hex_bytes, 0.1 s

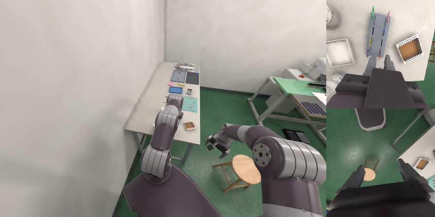R 315 672 268, 0 100 0, -63 0 77, 94. L 142 859 653, 12 97 23, 91 -1 -42, 26. Camera 963, 0 74 68, 100 0 0

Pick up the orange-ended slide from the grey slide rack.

8008008008008008000007F37F88547F58037E0BA2
